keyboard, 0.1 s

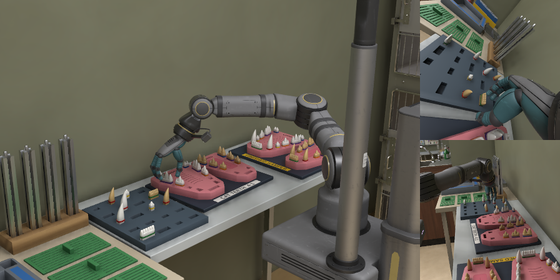R -117 713 1656, 2 100 0, -95 2 -31, 38, tips 13 14 104, 17 65 105, 3 65 105. Base. Camera 1605, 0 34 94, 100 0 0

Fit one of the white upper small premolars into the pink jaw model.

> a4 s7 e6
